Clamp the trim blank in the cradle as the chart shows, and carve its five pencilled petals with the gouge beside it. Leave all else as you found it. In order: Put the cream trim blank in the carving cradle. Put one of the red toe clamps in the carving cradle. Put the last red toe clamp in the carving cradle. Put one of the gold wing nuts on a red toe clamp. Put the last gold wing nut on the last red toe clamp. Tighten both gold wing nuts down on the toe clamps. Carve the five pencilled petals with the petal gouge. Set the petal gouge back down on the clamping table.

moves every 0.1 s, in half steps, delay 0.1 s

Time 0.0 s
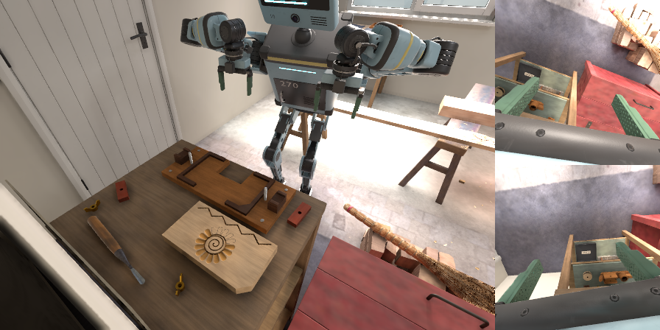C540 R488597481500600500590500456110e440556540 L571595427500600499590500456110e644559443

hold
R500494500e496518491 L500494500e496514493
R503478501e493538477 L501478502e489532483
R503462501e496542469 L500462500e481532480
R500452500498500501500e503530470 L500452500498500501500e477522485
R500452500e508522471 L500452500e477510489
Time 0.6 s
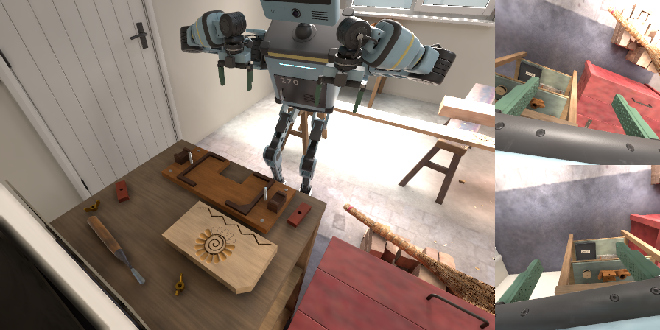C540 R488590481500600500590500456110e439563535 L571587427499600499590500456110e641564439

R500460500e509508478 L498460501e485488496
R499474498502500499500e506492490 L499472498502500499500e496476502
L499490498e501486502
hold
hold
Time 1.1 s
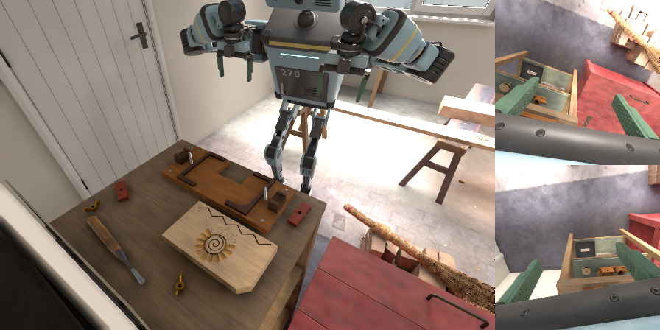C540 R488584481500600500590500456110e441564532 L571582427500600500590500456110e639561439

hold
R500498500
hold
B505501499
B513503498
B523505496
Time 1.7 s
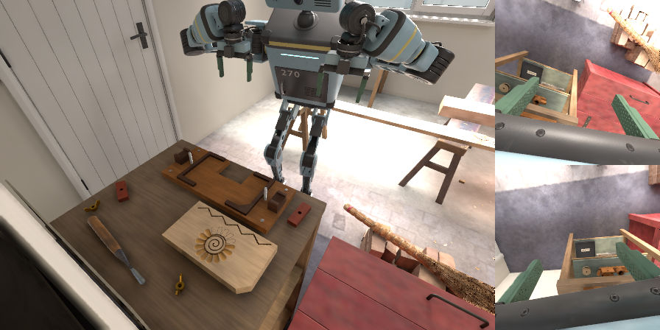C540 R487584480500600500590500456110e440564530 L571581427499600499590500456110e638561437

B531508494
B539510493
B546511492
B552512491
B558513489
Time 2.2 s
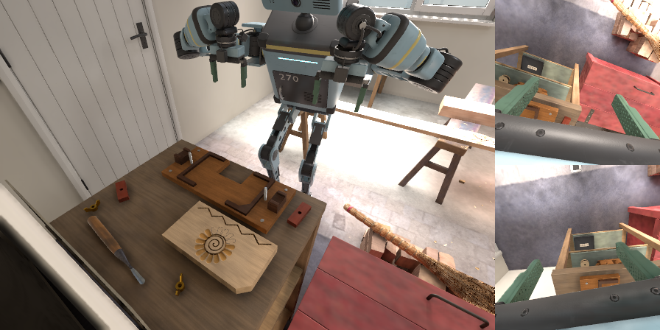C540 R481584462500600500589500454110e434564512 L563581407499600499589500453110e629561413

B562514488
L499502498 B566515488
B568516488
B569516488
B568516488
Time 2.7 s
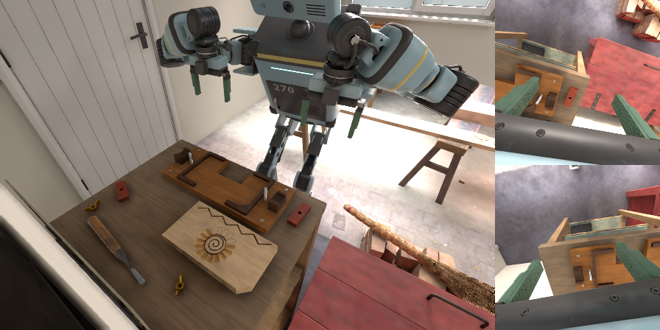C540 R467584432500600500586500450110e423564483 L547581373499600499586500450110e613561376

B567515488
B565515488
B561514489
B556513490
B551512491
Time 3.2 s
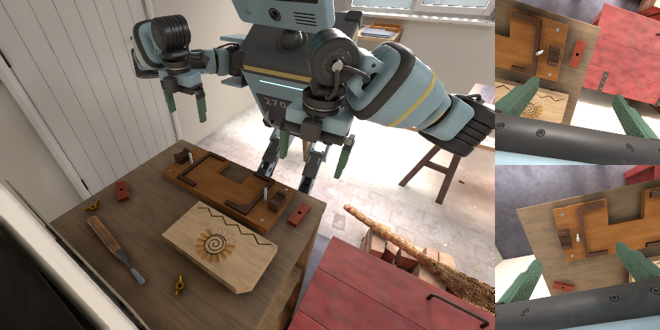C540 R453584402500600500584500446110e411564456 L529582339499600500584500446110e597561340

B545511492
B537509493
B529507494
B520505496
B511502498
